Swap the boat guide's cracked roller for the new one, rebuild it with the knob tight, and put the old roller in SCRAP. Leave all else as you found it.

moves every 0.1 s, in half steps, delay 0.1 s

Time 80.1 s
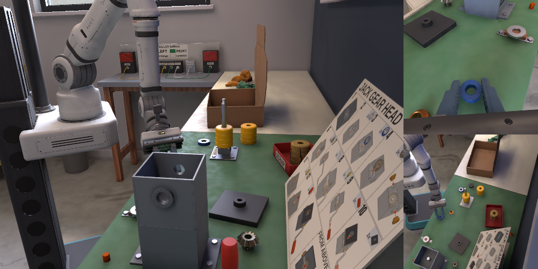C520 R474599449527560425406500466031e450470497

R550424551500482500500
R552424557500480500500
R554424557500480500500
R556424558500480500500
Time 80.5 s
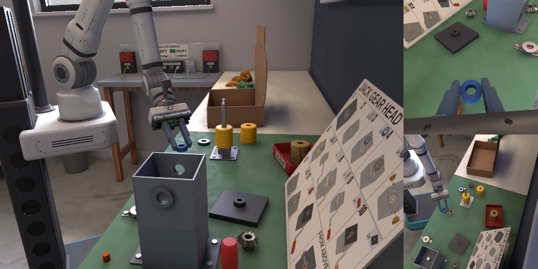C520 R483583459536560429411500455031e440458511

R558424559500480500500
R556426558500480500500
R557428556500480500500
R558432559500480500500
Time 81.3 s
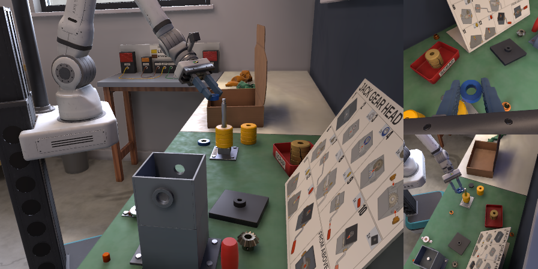C520 R507556484553560441426499433031e421446528

R527498529
hold
R500500500
hold
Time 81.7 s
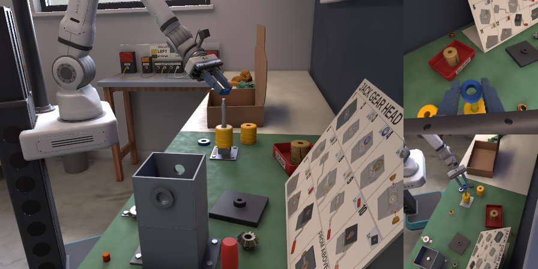C520 R514555491557560445431500428031e422447530

R501502498
R500512500
R500522500
R500532500
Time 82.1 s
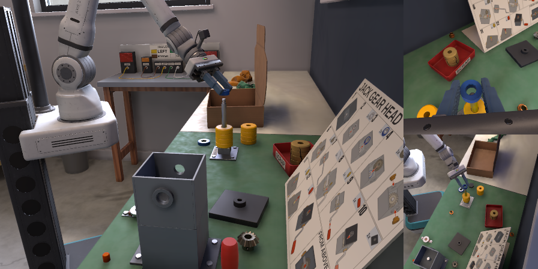C520 R514556491557560445430500428031e423447529

R500540500
R500554500
R500566500
R500576500
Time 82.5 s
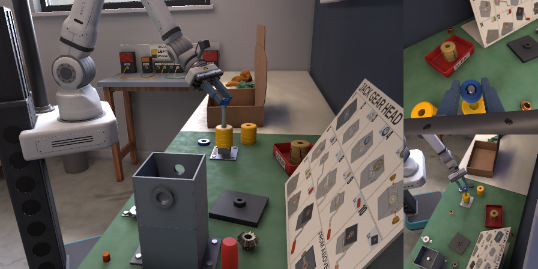C520 R514565491557560444430500428031e431450529

R500576500
R500558500
R500536500
R500516500
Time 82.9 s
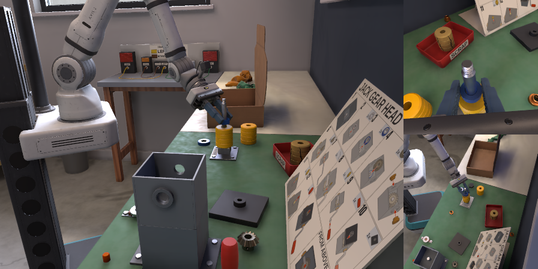C520 R514579491557560444430500428031e444458527

hold
hold
R500500500500500500515
R500498500
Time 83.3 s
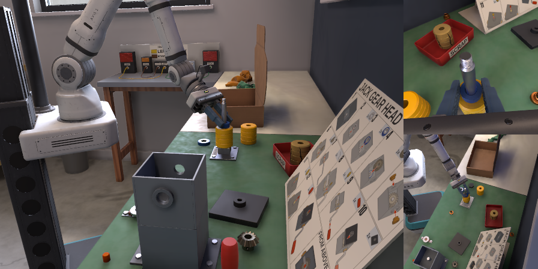C520 R514581491557560444430500428031e446459527

hold
hold
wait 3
R490490509
R480478522500498500530
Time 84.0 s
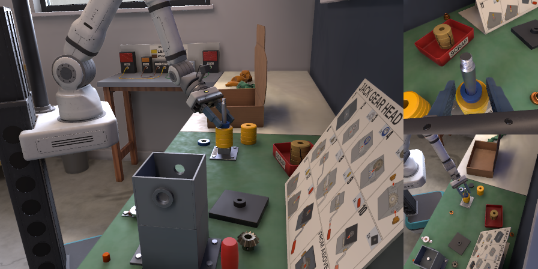C520 R514581491557560444430500428046e446459527

R474466537
R482466547500496500500
R519482553499492502500
R558502557499488502500
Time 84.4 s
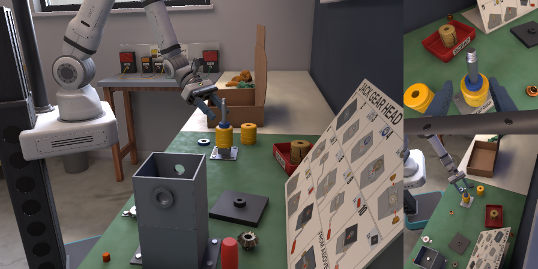C520 R510575497558560445432500427059e439454531

R580524557500484500500
R581538556500482500500
R572546550500484500500
R564548544502486501500
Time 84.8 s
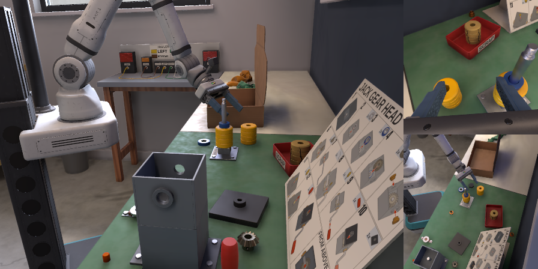C520 R523579509563560451439499420076e446459536

R545538532503488499500
R527524518501492498500
R512510507
hold
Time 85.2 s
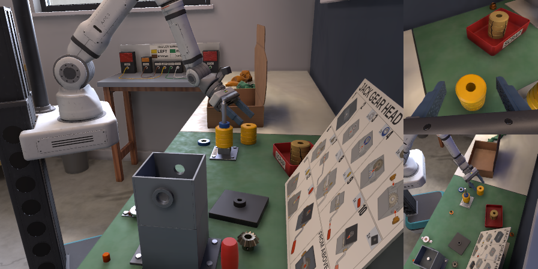C520 R533587516567560457446500416076e455466538

hold
hold
hold
R504512495500500500494
R510526491
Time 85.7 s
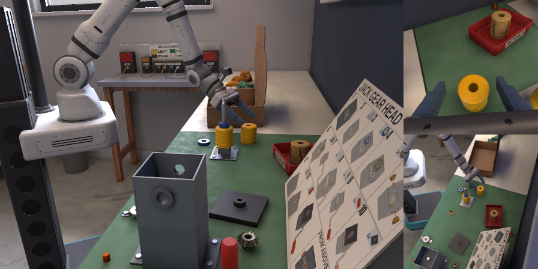C520 R534587516567560457446500416076e456467538

R514542487
R514548487
R508540490
R504526495
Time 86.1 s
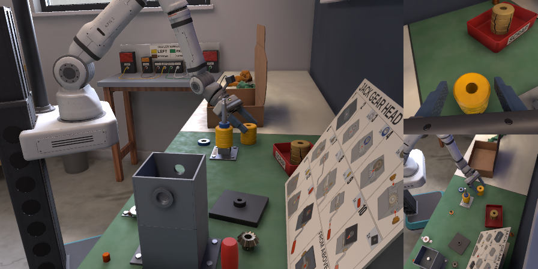C520 R536595514567560457446500416070e462473537

R500512500
hold
hold
R500498500500500500460
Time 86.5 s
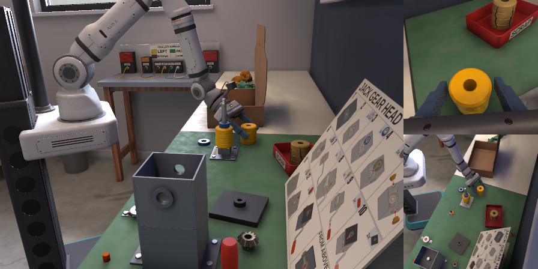C520 R537598514567560457446500416070e465475537

R500500500500500500460
R500500500500500500460
R500500500500500500460
R500500500500500500490
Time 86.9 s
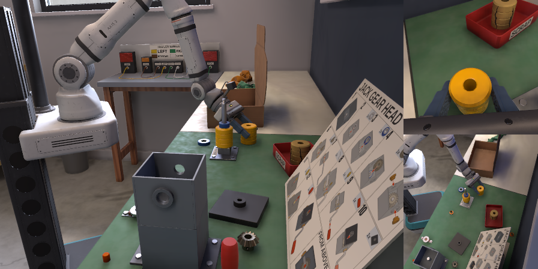C520 R537598514567560457446500416053e465475537

R500500500500500500490
R500500500500500500490
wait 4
R499474497
R495448496
R487420486500504500500
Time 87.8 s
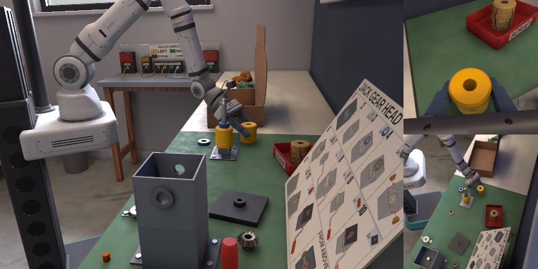C520 R537596513567560457446500416053e464474537

R475410477500506500500
R470404468500508500500
R466404466500510500500
R465406464498512499500
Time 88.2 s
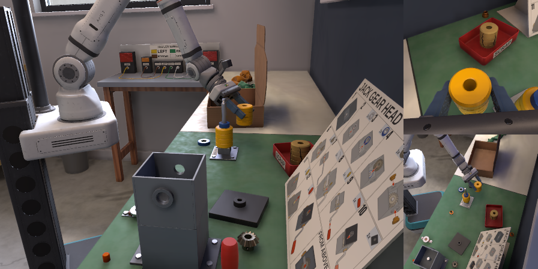C520 R532577508565561454443500418053e450462534

R465406464498512499500
R465406464500510500500
R465408464500510500500
R462418462500510500500
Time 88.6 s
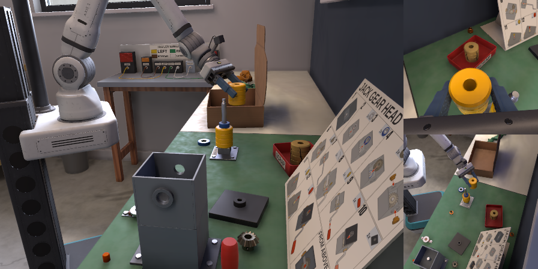C520 R525558501562560449437500423053e433451532

R461436460500510500500
R458472456500508500500
R461504458498508499500
R476514475
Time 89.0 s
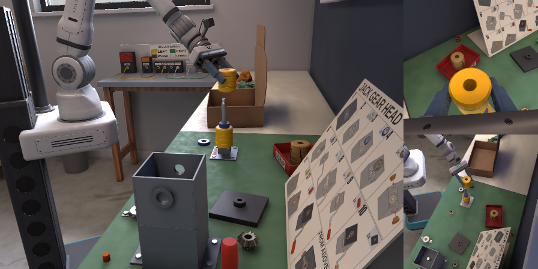C520 R516549492558561446432500427053e418445530

R490506492
hold
hold
R500510500
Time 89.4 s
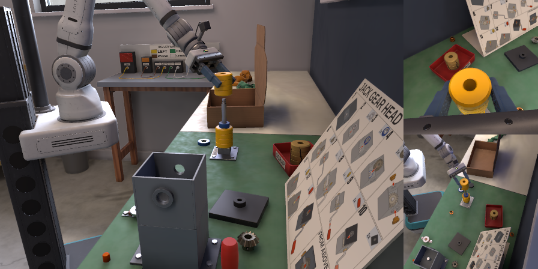C520 R514550490557560444431500428053e418445530

R500520500
R500528500
R500532500
R500544500
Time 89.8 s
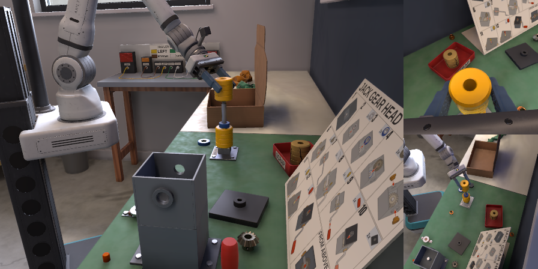C520 R514555490557560444431500428053e421446529

R500554500
R500564500
R499564502
R499550502
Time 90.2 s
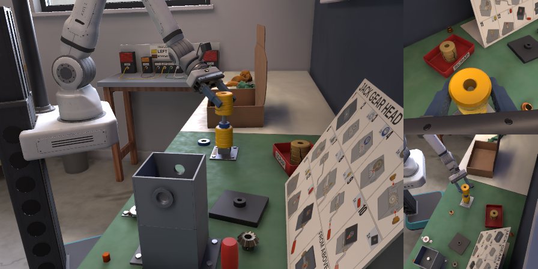C520 R515567490557560444431500428053e431450528

R499530502
R500512500
R500502500
hold
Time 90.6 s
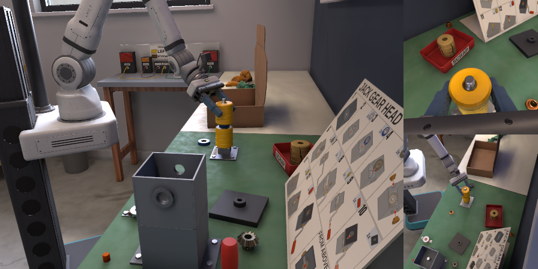C520 R514572490558560444431500428053e438454527

hold
R500500500500500500515
hold
R500498500
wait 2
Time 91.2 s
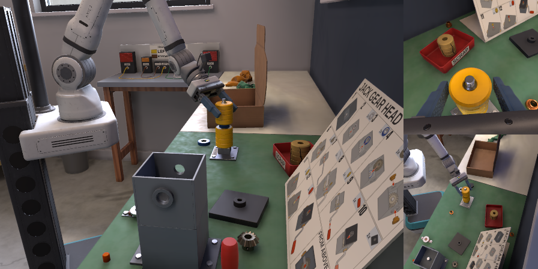C520 R515572490558560444431500428068e438454527

hold
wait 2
R489488511
R477478523502500501496
R465472537503498503500
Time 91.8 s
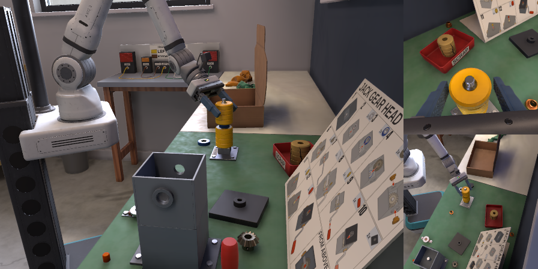C520 R514571491557560444431500428068e437453528

R462478545505496509500
R467498547510490517500
R475518548513486525500
R483532545516484529500
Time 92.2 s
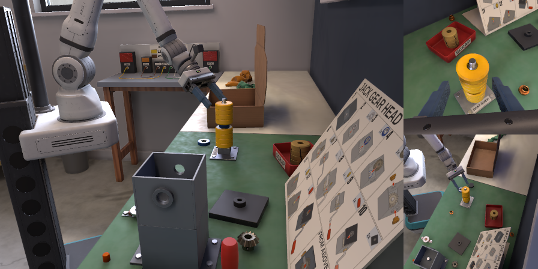C520 R507567499555566449433499426064e427448531

R489538547517484531500
R492538544519484532500
R497538542519484532500
R503534538516484529500
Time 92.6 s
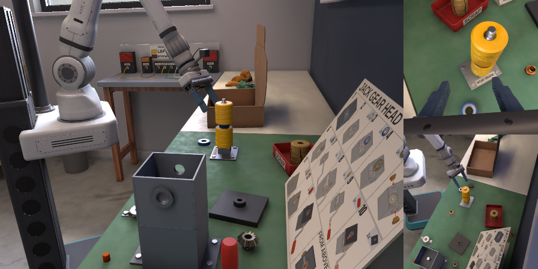C520 R504575509544582463443494418064e427448532

R507532535515486526500
R512528533515486526500
R517528531517486527500
R522530531518484529500
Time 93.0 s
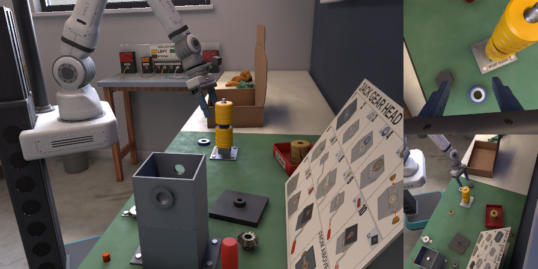C520 R505581516531592477452494412064e433451532

R524530532518484529500
R527530533518484529500
R525526532516484529500
R523522529516486524500
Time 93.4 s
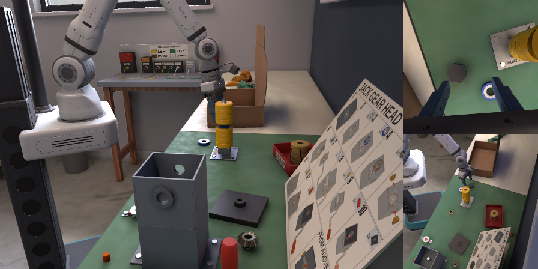C520 R511587523513599491463496407064e444457531

R516514520513490516500
R509508510507494509500
hold
hold
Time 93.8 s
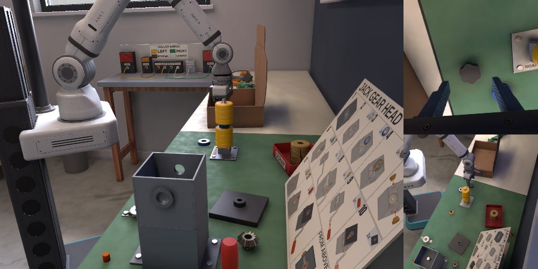C520 R514591527500600500471500404064e451463530

hold
R500500500
R500504500500500500494
R500510500
R500520500
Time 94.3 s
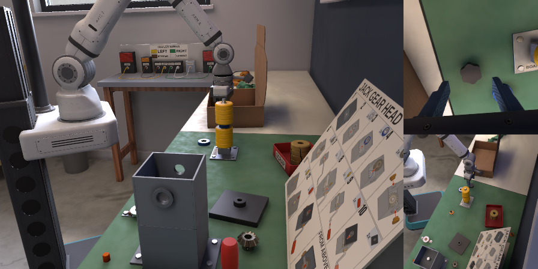C520 R514591527500600500471500404064e452463530

R500536500
R500546500
R500548500
R500540500
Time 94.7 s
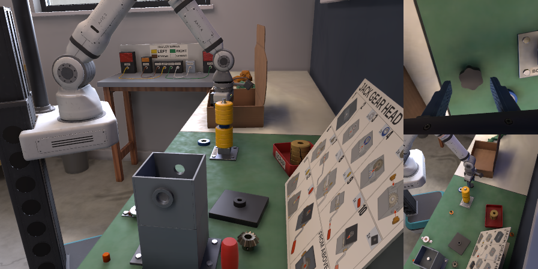C520 R514598527500600500471500404058e456466530

R498528499
R500514500
hold
R500500500
